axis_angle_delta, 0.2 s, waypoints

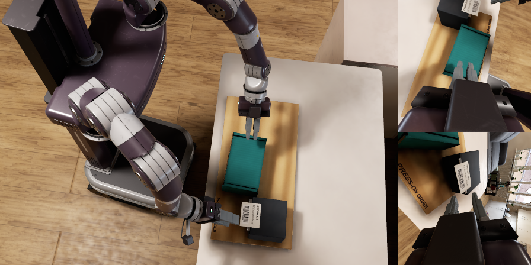R 486 -308 124, 81 14 -57, 56 11 82, 35. L 475 -28 145, 17 -64 -75, -97 -26 1, 12. Base. Camera 486 -623 1521, -12 37 -92, 95 30 0

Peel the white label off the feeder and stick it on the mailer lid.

right position: 0.2 0.0 -0.1; rotation: 0.69 0.13 -0.71 0.2
left position: 0.0 0.0 0.0
base: 0.0 0.0 0.0
